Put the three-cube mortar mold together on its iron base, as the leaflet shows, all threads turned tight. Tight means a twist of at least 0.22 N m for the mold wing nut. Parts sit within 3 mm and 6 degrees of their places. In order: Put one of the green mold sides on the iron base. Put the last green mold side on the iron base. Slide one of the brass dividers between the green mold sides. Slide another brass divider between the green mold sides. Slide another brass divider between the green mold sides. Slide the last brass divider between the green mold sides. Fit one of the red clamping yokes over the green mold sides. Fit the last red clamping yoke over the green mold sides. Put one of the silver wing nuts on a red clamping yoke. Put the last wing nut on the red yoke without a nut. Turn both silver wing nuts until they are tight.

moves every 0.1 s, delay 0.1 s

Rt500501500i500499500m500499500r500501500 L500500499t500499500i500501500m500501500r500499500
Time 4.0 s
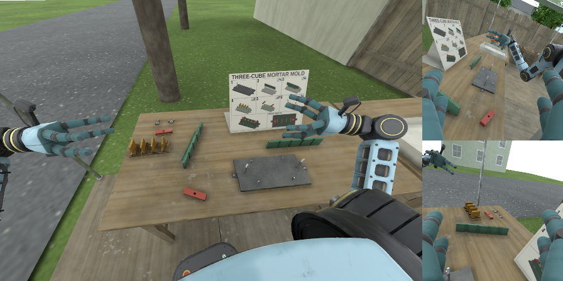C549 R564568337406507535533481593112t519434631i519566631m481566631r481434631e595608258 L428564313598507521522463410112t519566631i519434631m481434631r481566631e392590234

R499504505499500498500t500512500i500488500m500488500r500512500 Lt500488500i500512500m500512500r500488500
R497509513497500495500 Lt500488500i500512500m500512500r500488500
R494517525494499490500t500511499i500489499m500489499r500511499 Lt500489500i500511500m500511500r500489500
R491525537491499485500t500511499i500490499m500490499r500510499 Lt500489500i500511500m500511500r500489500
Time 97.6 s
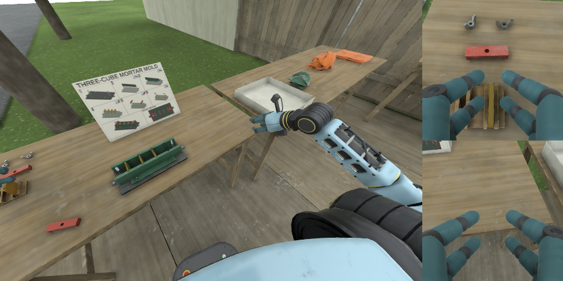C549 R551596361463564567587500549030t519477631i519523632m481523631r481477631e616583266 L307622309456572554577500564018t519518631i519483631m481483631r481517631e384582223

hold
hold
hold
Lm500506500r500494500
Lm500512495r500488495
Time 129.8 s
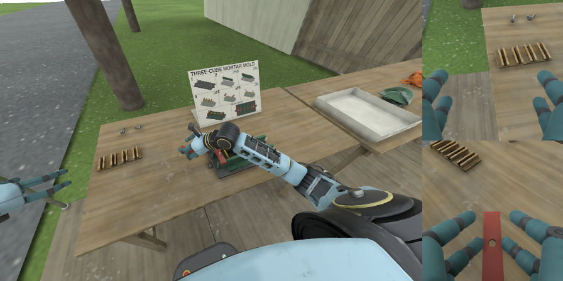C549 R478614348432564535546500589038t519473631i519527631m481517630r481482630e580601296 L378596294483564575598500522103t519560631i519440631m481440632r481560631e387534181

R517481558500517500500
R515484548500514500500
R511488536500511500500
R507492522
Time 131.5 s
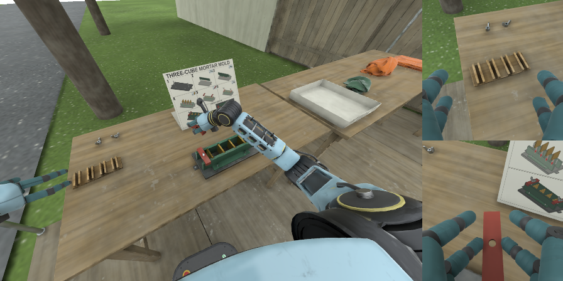C549 R485607370441565548563500578038t519473631i519527631m481517630r481482630e578598300 L378596294483564575598500522103t519560631i519440631m481440632r481560631e386534185

B501498424
B500498428
B500498436
B500499446
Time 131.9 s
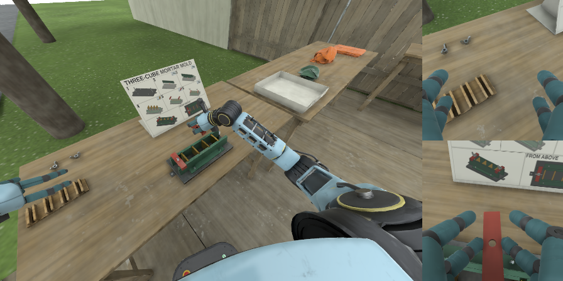C549 R484607370441565548563500578038t519473631i519527631m481517630r481482630e577598300 L378596294483565574598500522103t519560631i519440631m481440632r481560631e386534184

B500499459
B500499474
hold
hold
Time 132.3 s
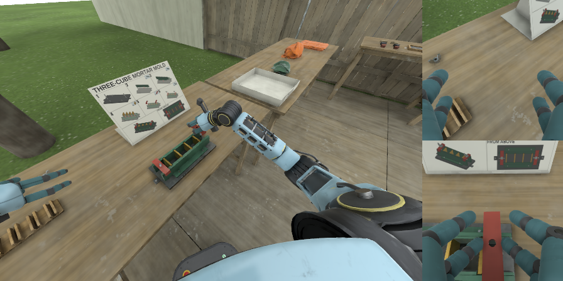C549 R484607370441564548563500578038t519473631i519527631m481517630r481482630e575598302 L378596294483565574598500522103t519560631i519440631m481440632r481560631e387534181

hold
hold
hold
R502501499
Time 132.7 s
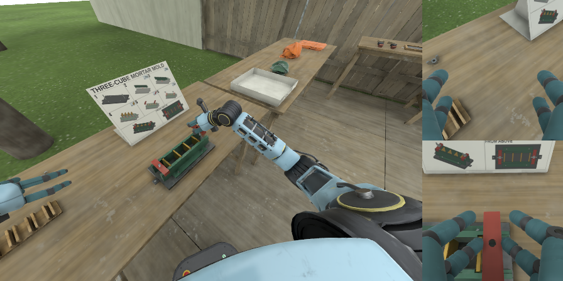C549 R484607370441564548563500578038t519473631i519527631m481517630r481482630e575598302 L378596294483565575598500522103t519560631i519440631m481440632r481560631e387534181

R504506500501501501500
R507512500501502501500
R509516501501502501500
R508517501501502501500
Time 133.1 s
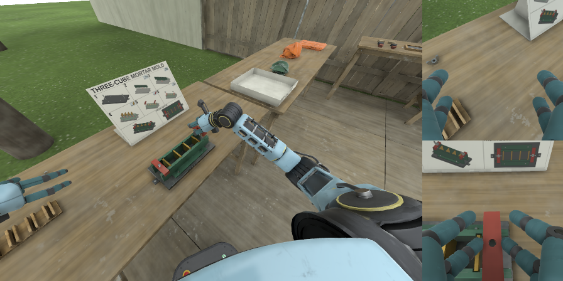C549 R486610370441564549564500577038t519473631i519527631m481517630r481482630e577599300 L378596294483564575598500522103t519560631i519440631m481440632r481560631e387534181

R506517500
R504516500
R502516499
R501516499
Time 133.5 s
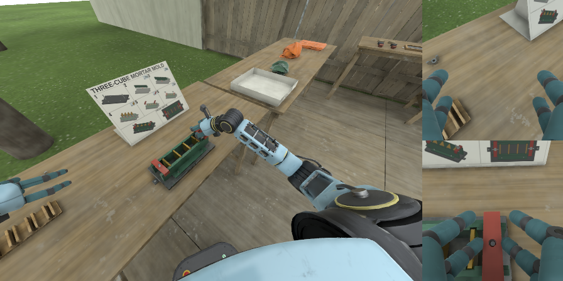C549 R487615371441563550565500576038t519473631i519527631m481517630r481482630e578600298 L378596294483565575598500522103t519560631i519440631m481440632r481560631e387534181

R501512499
R501507499
hold
hold
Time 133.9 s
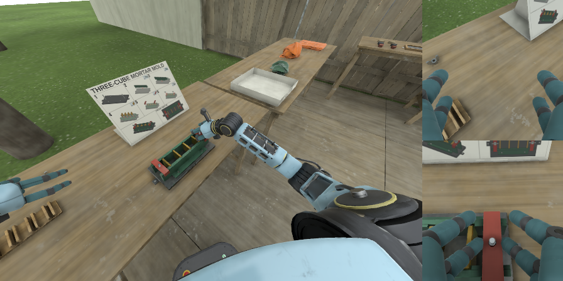C549 R487618371441563550565500576038t519473631i519527631m481517630r481482630e578601297 L378596294483564575598500522103t519560631i519440631m481440632r481560631e387534181

hold
Rm500491497r500509497 L491504500t500494500i500505500m500505500r500494500
R501498499m500497499r500503499 L479508502501499500500t500488500i500511500m500511500r500488500
R502490499500501500500t500501500i500499500m500501500r500499500 L464514504502498501500t500489500i500511500r500488500
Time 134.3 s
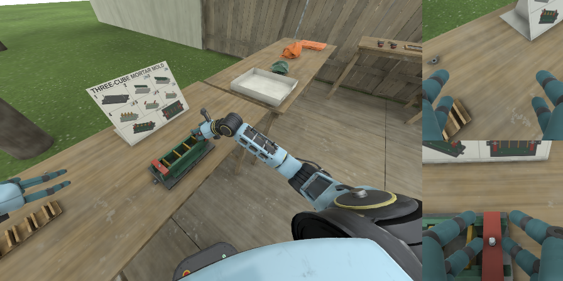C549 R487618371441563550565500576038t519473631i519527631m481518630r481481630e578601297 L376596295483564575597500522092t519554631i519445632m481445632r481555631e386534182

R506481498t500502500m500500499r500500499 L452519505503498501500t500489500i500511500m500510500r500488500
R521474496500504500500m500499500r500501500 L443523506503498501500t500489500i500511500m500510500r500488500
R537473493500506500500i500499500m500503500r500497500 L437524506504497501500t500489500i500511500m500510500r500488500
R552476490500508500500m500506501r500495501 L435525506504497502500t500489500i500511500m500510500r500488500
